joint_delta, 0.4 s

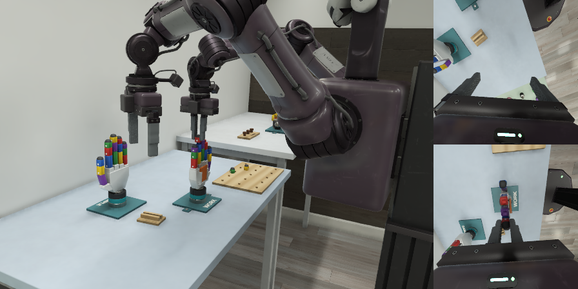R joints 133 2 -120 80 -70 46 67, 506 6 230, 0 0 -100, -99 -14 0, 17. L joints 160 43 -147 105 -81 43 -163, 443 311 270, 0 -1 -100, -91 41 0, 110. Torso joints 626. Base. Camera -105 860 466, 52 -82 -24, -84 -54 5

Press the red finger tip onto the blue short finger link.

R494502499502503494502483 L498499500498501500500500 B500500500
